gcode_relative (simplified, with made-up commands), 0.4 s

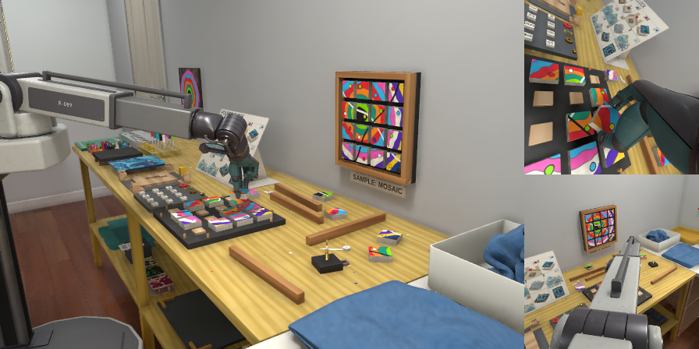R 662 -239 894, 0 0 -100, 42 91 0, 47, tips 15 17 122, 23 80 124, 6 78 123, -8 28 64, -17 31 56. Base. Camera 448 -1498 1289, 21 94 -26, 97 -23 -4

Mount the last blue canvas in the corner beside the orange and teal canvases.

G91 G1 X-3.1 Y51.3 Z0.0 A0.3 B0.2 C16.8 S31.9
